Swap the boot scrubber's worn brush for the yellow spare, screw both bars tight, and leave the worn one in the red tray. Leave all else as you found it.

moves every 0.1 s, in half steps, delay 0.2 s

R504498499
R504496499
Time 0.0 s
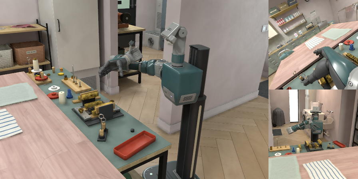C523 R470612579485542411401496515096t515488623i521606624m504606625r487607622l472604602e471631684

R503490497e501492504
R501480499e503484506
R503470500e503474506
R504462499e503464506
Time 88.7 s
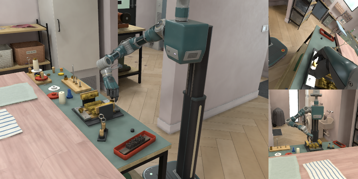C523 R471662605500600501549500413019t514523624i515571625m506543574r490541566l479539560e490606695

R458500511
R466500528i501493499e496486507
R496498538i501494499
R525498537
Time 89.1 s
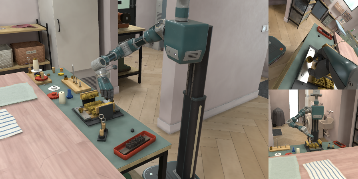C523 R462662604500600500549500413020t514523624i515572626m506543574r490541566l479539560e488605693

R542500523i499500500
R549500507
R547500485i499504501
R537500466
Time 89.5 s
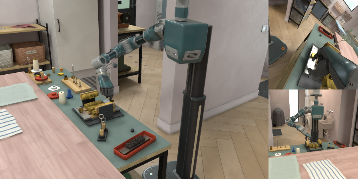C523 R466662611500600500549500413016t514523624i515566624m506543574r490541566l479539560e492603699

R506500460
R476498467
R462500479
R458498491
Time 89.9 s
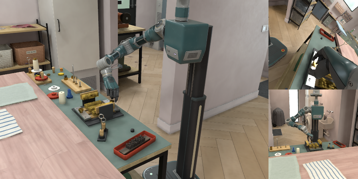C523 R471662605500600500549500413019t514523624i515571626m506543574r490541566l479539560e490606695

R459500512i500495499
R466500528i501494499
R493498538i501494499
R525498537
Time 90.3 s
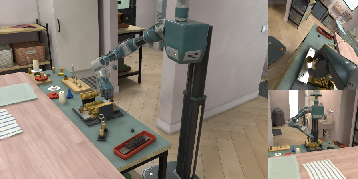C523 R462663605500600500549500413019t514523624i515571625m506543574r490541566l479539560e488606693

R544500524i500499500
R548500506i500502500
R545500483i500503501
R537500463i499504501
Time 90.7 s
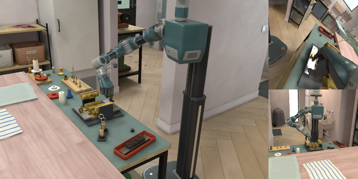C523 R467662611500600500549500413016t514523624i516566625m506543574r490541566l479539560e492604699

R510502453e483512472
R486504455
R483502472
R494500489
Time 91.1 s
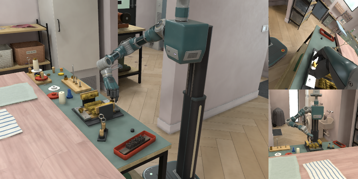C523 R470663602500600500549501413019t514523624i515570626m506543574r490541566l479539560e489606694

hold
hold
Rt501502500i500496500
Rt500505500i500494500
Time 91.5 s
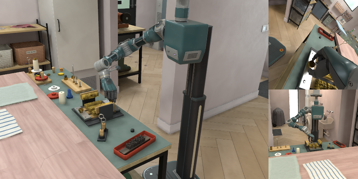C523 R469663601500600500549500413019t514523624i515570626m506543574r490541566l479539560e489607693

Ri500494500
R504498499t500504500i500499499
Ri501494498
Rt502511497i502486496m500500498r500500498l500500498
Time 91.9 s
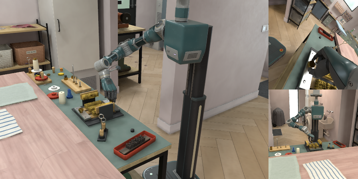C523 R470663601500600500549500413014t515526624i515567626m506543574r490541566l479539560e489607693

Rt502519494i503479494m500500497r500500497l500500497
Rt502521493i503478493m500500497l501500497
Rm500500497r500500497l501500497
Rm500500497r500500497
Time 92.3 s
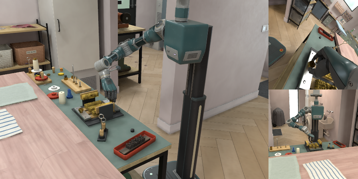C523 R470663601500600500549500413012t515528624i515565625m506543572r490541563l479539557e489607693

R501498499500504500500t503520494m500500497l500500498
R501498499500528500500m500500497r500500497l500500498
R503498500500552500500
R503498500500566500500m500500497r500501497l500501498
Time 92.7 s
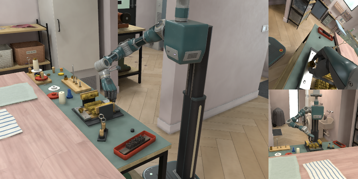C523 R469663601500600500543500410012t515528624i515565625m506544568r490540560l479539554e490607694

R503500500499568499500
R503500500499568499500m500500497l500501498
R503498500500568500500m500501498r499501498l500501499
R503498497501568499500
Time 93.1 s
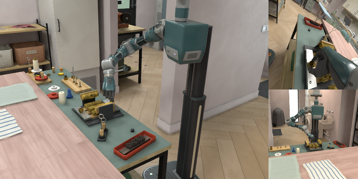C523 R469663601500600500497500400011t515528624i515565625m506544565r490541557l479540552e495606701

R503500497501570499500
R504500499500570500500m500501499r500501499l500501499
R504498499500568500500
R501498499500568500500
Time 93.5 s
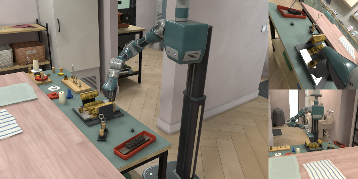C523 R469663601501600500445500417012t515528624i515565625m506545563r490542556l478541551e501612702

R501500499500568500500
R504500499500558500500
R503498497501548499500
R501498499503544500500
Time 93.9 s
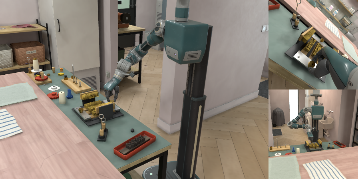C523 R469663601500600499417500445012t515528624i515565625m506545563r490543556l478542551e507623696

R503498497503542500500
R503498497503542500500
R501500499501540499500
R501500499500540500500e509522463
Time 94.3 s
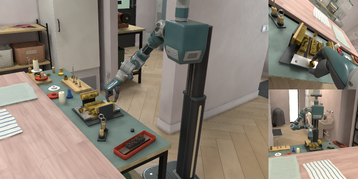C523 R469663601500600500403500476012t514528624i515565625m506545563r490543556l478542551e510630688

R501498499500540500500
R501498499501542499500
R503500500501540499500
R503500500503534500500
